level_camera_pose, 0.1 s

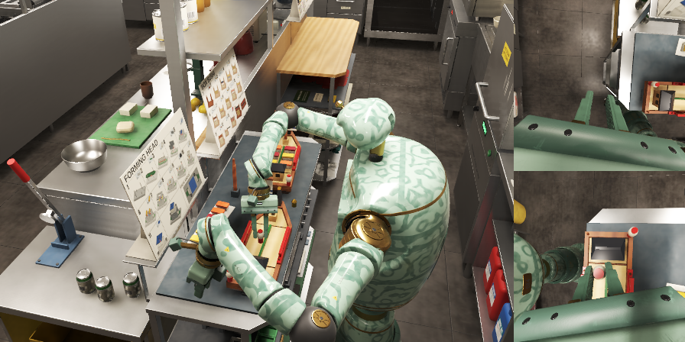R -9 1006 1114, 1 93 -37, -100 1 0, 22. L -153 904 806, -23 97 11, 42 0 91, 24. Base. Camera 2081, -1 57 82, 100 2 0
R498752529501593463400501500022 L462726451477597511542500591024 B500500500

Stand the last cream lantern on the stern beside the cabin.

R501753516503592460400501492000
